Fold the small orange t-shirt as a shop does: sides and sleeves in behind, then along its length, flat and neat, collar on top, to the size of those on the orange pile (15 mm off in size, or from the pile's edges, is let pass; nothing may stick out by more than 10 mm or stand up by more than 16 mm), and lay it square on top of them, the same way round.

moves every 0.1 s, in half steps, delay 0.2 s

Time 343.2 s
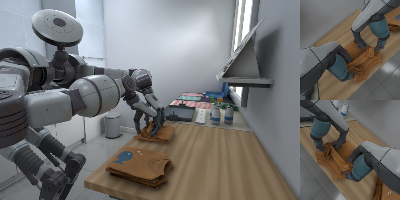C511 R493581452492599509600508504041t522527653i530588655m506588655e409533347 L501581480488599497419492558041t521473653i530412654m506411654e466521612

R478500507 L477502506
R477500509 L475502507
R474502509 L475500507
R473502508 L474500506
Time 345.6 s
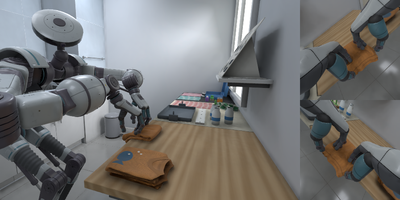C511 R473581458492599509600508504041t522527653i530588655m506588655e405533345 L481581486488599497419492558041t521473653i530412655m506411654e461522620

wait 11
R503500499 L503500499
R507500497 L506500499
R509500497 L508500498
R512500496 L509500497
R515500496 L512502496
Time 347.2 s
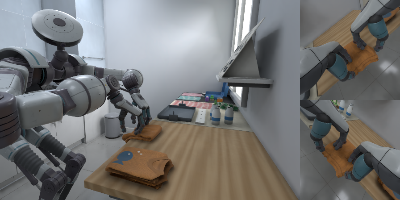C511 R474581458492599509600508504041t522527653i530588655m506588655e405533345 L482581486488599497419492558041t521473653i530412655m506411654e461522620

R516500494 L513502495
R516500494 L513500495
R515500496 L512500496
R515502496 L512500496e505490493
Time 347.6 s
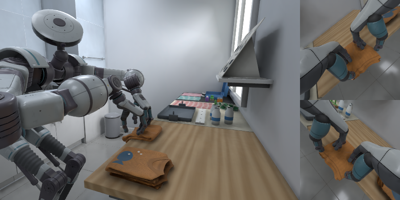C511 R477581457492599509600508504041t522527653i530588655m506588655e406533345 L484581485488599497419492558041t521473653i530412655m506411654e462522619

R515502496 L512500496e505492493
R512500496 L509500497
R507500497 L506502499
R503500499 L503500499
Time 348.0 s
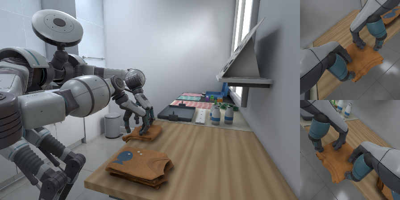C511 R480581456492599509600508504041t522527653i530588655m506588655e406534345 L487581484488599497419492558041t521473653i530412655m506411654e462521618

hold
hold
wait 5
R500502500 L500504500
R500506500 L500506500
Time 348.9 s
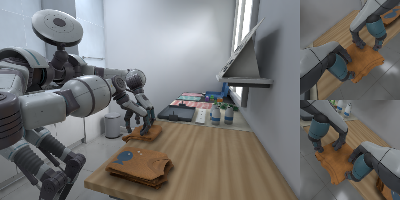C511 R481581456492599509600508504041t522527653i530588655m506588655e407534345 L488581484488599497419492558041t521473653i530412655m506411654e463521617

R500506500 L500506500
R500506500 L500506500
hold
R501504498 L500504500
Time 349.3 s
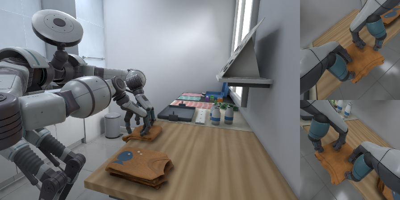C511 R481582456492599509600508504041t522527653i530588655m506588655e407534345 L488582484488599497419492558041t521473653i530412654m506411654e463521617

hold
R503502499 L503502499
R506500499e503492499 L506500499
R507500497 L506500499
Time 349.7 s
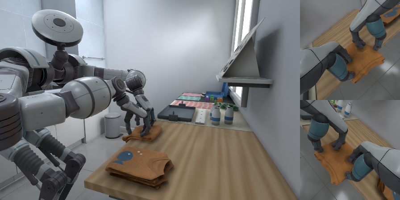C511 R481583455492599509600508504041t522527653i530588655m506588655e406534345 L488583484488599497419492558041t521473653i530412655m506411654e462522617

R509500497 L507500497
R509500497 L509500497
R511500498 L511500498
R512500496 L511500498
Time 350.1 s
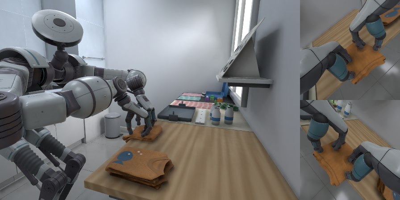C511 R483583455492599509600508504041t522527653i530588655m506588655e407533345 L489583483488599497419492558041t521473653i530412654m506411654e463522617

R515500496 L512500496
R516500494 L513500495
R518500495 L515500496
R516500494 L515500496
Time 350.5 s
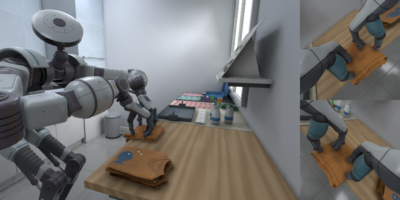C511 R485583454492599509600508504041t522527653i530588655m506588655e407533346 L492582483488599497419492558041t521473653i530412654m506411654e463522616

R509500497
hold
hold
R500500500
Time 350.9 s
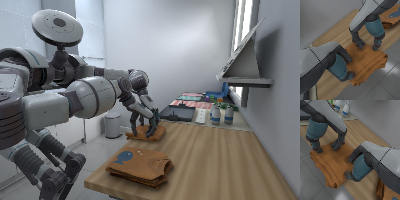C511 R488583453492599509600508504041t522527653i530588655m506588655e408534346 L494582482488599497419492558041t521473653i530412654m506411654e464522615

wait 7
R499500502 L498502499
R497500501 L494502501
R496500502 L492500502
R494500501 L491500503
R494500501 L491500503
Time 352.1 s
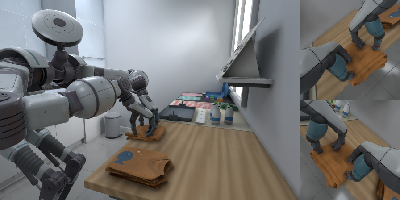C511 R488583453492599509600508504041t522527653i530588655m506588655e408534346 L494583482488599497419492558041t521473653i530412654m506411654e464522615

R494500501 L491500503
R496500502 L492500502e498492506
R496500502 L493500503
hold
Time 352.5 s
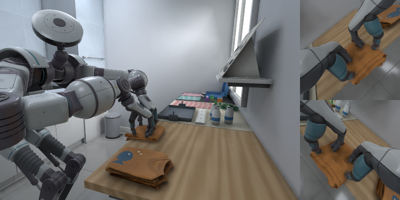C511 R487583454492599509600508504041t522527653i530588655m506588655e408534346 L492582483488599497419492558041t521473653i530412654m506411654e463523616

hold
hold
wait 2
R500490500499502497500t500499500i500501500m500501500 L500490500498498496500i500499500
R500478500500504493500t500496500i500505500m500505500 L500480500497496493500t500504500i500496500m500496500
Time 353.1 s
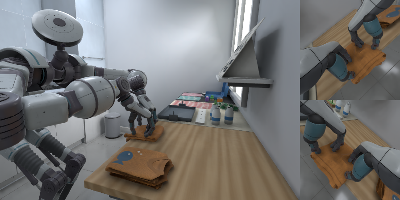C511 R486583454492599509600508504041t522527653i530588655m506588655e408534346 L491582483488599497419492558041t521473653i530412654m506411654e463521616

R498474499500504490500t500492500i500508500m500508500 L499474502496496492500t500507500i500492500m500492500
R498476499500504490500t500490500i500510500m500510500 L499476502494496491500t500510500i500490500m500490500
R500478500500504486500t500489500i500511500m500511500 L502478501492496487500t500511500i500489500m500489500
R500480500501506481500t500488500i500511500m500511500e491496496 L502480501489494485500t500512500i500489500m500489500
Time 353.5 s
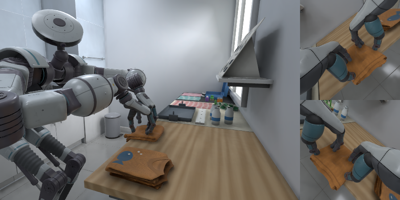C511 R486579454497600509600503502052t522522653i530594655m506594655e407533346 L491578483492600494417497556051t521477653i530406655m506406654e463521617

R499482497501508477500t500488500i500511500m500511500e484500491 L503482502486494481500t500512500i500489500m500489500
R499484497501510474500t500488500i500511500m500511500e482508490 L504484501483494479500t500512500i500489500m500489500
R499486497500510471500t500489500i500511500m500511500 L507484500481492478500t500512500i500489500m500489500
R501486498500510471500t500489500i500510500m500510500 L512486501481492478500t500511500i500489500m500489500
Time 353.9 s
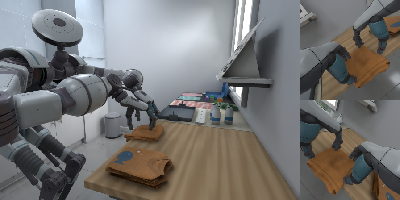C511 R487574454513599510599488497080t521508653i530608655m506608655e405533344 L492574483505599485416512553079t521491653i530392655m506392654e460522621

R503486499500510471500t500493500 L514486500481492478500i500493500
R503488499500510471500 L514488500481494478500e480528518
R504490498502510470500 L513490502483494476500e480532515
R504490498502510470500 L513490502483492476500e481536514
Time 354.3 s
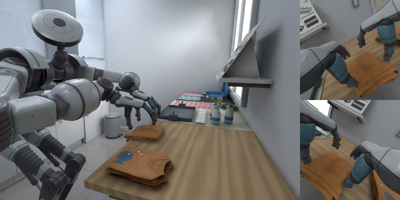C511 R488570453534594509594467489103t521496653i530620655m506619655e402536343 L495570482522594473417533545103t521504653i530380655m506380655e456528625

R501492498500510471500 L513492499481492478500e483540508
R502492501500510471500 L510492500481492478500
R502494501500510471500 L507494500483492476500
R500496500500510471500e497532508 L504494501481494475500
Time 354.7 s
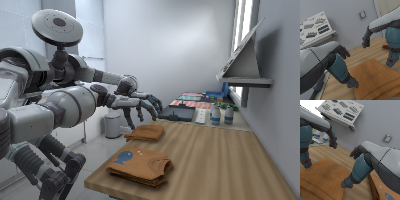C511 R489567453554584507584448482104t521496653i530620655m506620655e400542344 L499568482539584462422551535104t521504653i530380655m506380654e452535628

R497498501499508470500 L502496501484496474500
R496498502496504471500 L498498503485496473500
R493498503492502470500 L493498503488498472500e477542506
R491498503490502469500 L491498503489500470500
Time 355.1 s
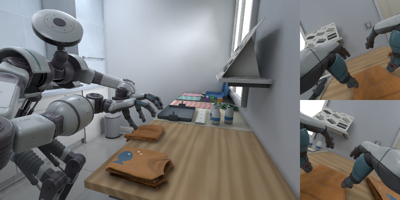C511 R490565453571571503569432477104t521496653i530620655m506620655e399549346 L500565482554571455431568524104t521504653i530380655m506380654e447545630

R485500504489502470500e493526507 L488498504490500469500
R484500506489500470500e494522505 L485500504490500469500
R481498506489500470500e493522507 L482500505490502469500
R480500508489500470500e490526508 L481502506489502470500
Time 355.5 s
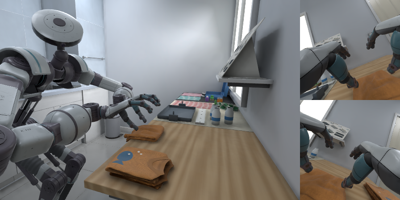C511 R488564453585553498552417482104t521496653i530620655m506620655e397555347 L498563483568553450448583518104t521504653i530380655m506380654e442554631

R477502509489500470500e490526510 L478502507489500470500
R475504507489502470500e493526510 L477504506489500470500
R475504507489502470500e494524508 L477504506490500469500
R477504509490500472500e494522508 L477506509490502472500
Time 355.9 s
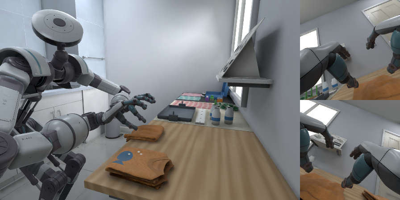C511 R483562455594533495533406489104t521496653i530620655m506620655e395560348 L494562484577533446467594511104t521504653i530380655m506380654e436561632

R474506509493500475500e493520507 L473506508493502475500
R469508510494500481500e493518507 L470508508494500481500
R460514512495500487500e493518507 L462514510495500487500
R455522513495500489500 L455520513495500489500
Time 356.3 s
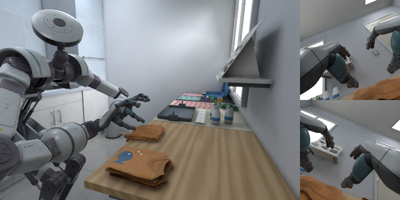C511 R478562456599514493514401495104t521496653i530620655m506620655e393565350 L488562486581514444486599505104t521504653i530380655m506380654e432566632

R451524515497500491500 L451526515497500491500e480514508
R450530516497500491500 L448530515497500491500e480512508
R453534516497500491500 L454534514497500491500
R459536513497500493500 L460534512496500492500
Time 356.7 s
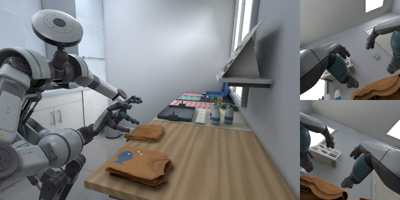C511 R468567459600506492506400498104t521496653i530620655m506620655e391570352 L478567489582506443494600502104t521504653i530380655m506380654e428570633

R470534508499500494500 L470536508497500493500
R481534506498500496500e496514509 L479534505
R487534505e499512509 L486534503
R489536502e497514508 L489536502
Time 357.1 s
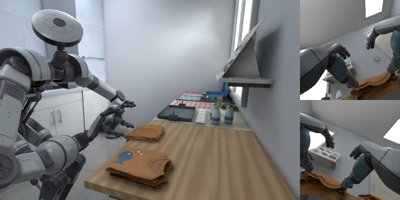C511 R460573462600501492500400499104t521496653i530620655m506620655e388575354 L470574491582500443500600500104t521504653i530380655m506380654e424573634

R489538502500500500500e494516508 L491540503
R491540503e495516511 L492540504
R493542503e495516511 L493542503
R494544501e495518511 L493544500
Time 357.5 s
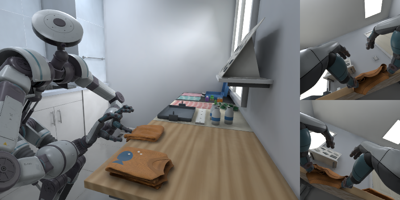C511 R457581462600500492500400500104t521496653i530620655m506620655e387578356 L468581492582500443500600500104t521504653i530380655m506380654e422576633

R497546501e496516512 L494546501500500500500
R497544501e498516511 L497544501
R499528502e500510507 L500528500
hold
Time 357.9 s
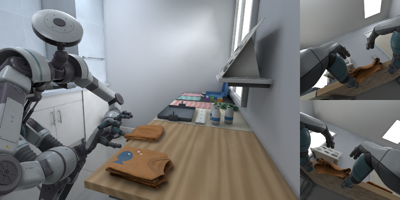C511 R456591463600500492500400500104t521496653i530620655m506620655e386582358 L467591492582500443500600500104t521504653i530380655m506380654e421579632

R500500500
hold
R501500498
R506500499 L506502499
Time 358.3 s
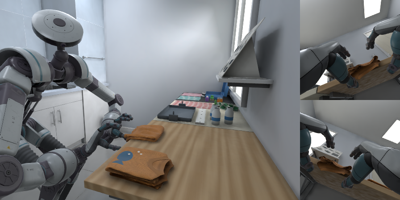C511 R456593463600500492500400500104t521496653i530620655m506620655e386583359 L467593492582500443500600500104t521504653i530380655m506380654e420581631

R509502497 L511504498
R513504495 L514504497
R516504494 L516504494
R519502494 L519504494
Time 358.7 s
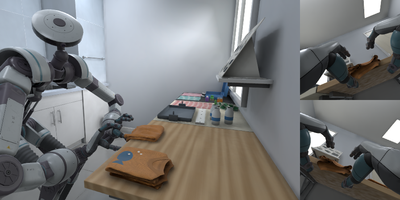C511 R458594462600500492500400500104t521496653i530620655m506620655e386583359 L468594492582500443500600500104t521504653i530380655m506380654e421581630

R522502493 L523502494
R525502493 L526500494
R527500492 L527500492e517496490
R530498492 L530500492
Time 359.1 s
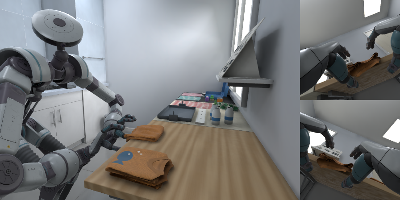C511 R462594461600500492500400500104t521496653i530620655m506620655e387582359 L472594490582500443500600500104t521504653i530380655m506380654e422581629

R531498490e516488499 L531500490
R528498490 L530498492
R525496493 L527496492
R519492494 L519494494
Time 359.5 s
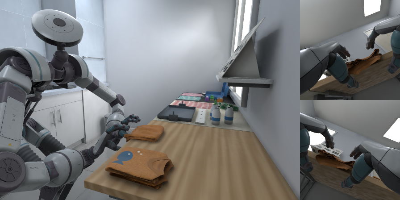C511 R468594459600500492500400500104t521496653i530620655m506620655e389580358 L479594488582500443500600500104t521504653i530380655m506380654e425581627

R514488497 L512492496
R508486498 L508486498
R506484499 L506482499
R503482499 L503482499
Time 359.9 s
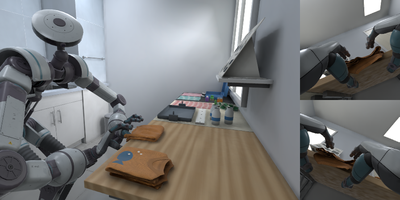C511 R472592458600500492500400500104t521496653i530620655m506620655e390579358 L483593487582500443500600500104t521504653i530380655m506380654e427581625

R501484498 L503486499
L501492498
R500498500 L500496500
hold
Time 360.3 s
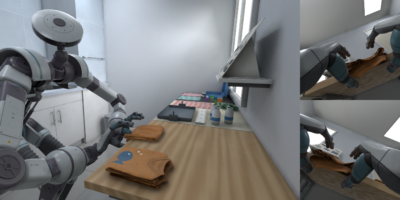C511 R473589458600500492500400500104t521496653i530620655m506620655e390578357 L484589487582500443500600500104t521504653i530380655m506380654e427579626

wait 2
R497498501 L498498499
R496494502 L496494499
R494490501 L493488503
R493486503e504494498 L491486503
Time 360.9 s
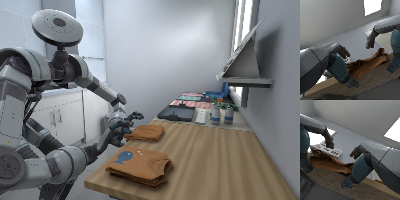C511 R472588458600500492500400500104t521496653i530620655m506620655e390578357 L483589487582500443500600500104t521504653i530380655m506380654e427579626

R492484502e504492498 L491484503
R492484502 L492484502
R492484502 L493484503
R493486503 L493486503e504490505
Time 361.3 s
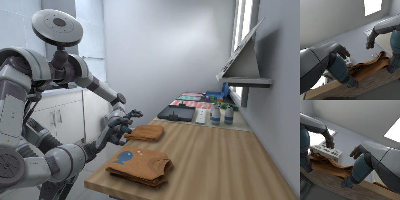C511 R471585458600500492500400500104t521496653i530620655m506620655e391577356 L481586488582500443500600500104t521504653i530380655m506380654e427578628

R493488503 L493488503
R496490502 L494490501
hold
L500498500
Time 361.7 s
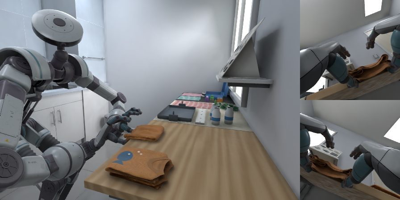C511 R469583459600500492500400500104t521496653i530620655m506620655e390576356 L480583488582500443500600500104t521504653i530380655m506380654e427577629

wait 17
R500502500502500501500t500503500i500498500m500498500 L500502500t500498500i500502500m500503500
Rt500506500i500496500m500496500 L500502500501500503500t500495500i500505500m500505500
R500502500501500503500i500496500m500496500 L500502500m500505500
R500502500501500503500t500505500i500496500m500496500 L500502500501500503500t500496500i500504500m500505500
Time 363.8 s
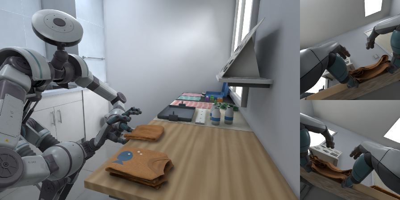C511 R469582459600500492500400500103t521496653i530619655m506619655e390576356 L480583488582500443500600500103t521504653i530380655m506380654e427577629

R500502500501500503500t500505500i500496500m500496500 L500502500502500504500t500496500i500504500m500505500
R500502500501500503500t500505500i500496500m500495500 L500502500t500496500i500504500m500505500
R500502500501500503500t500505500i500496500m500495500 L500502500501500503500t500496500i500504500m500505500
R500502500502500504500t500505500i500496500m500495500 L500502500501500503500t500496500i500504500m500505500
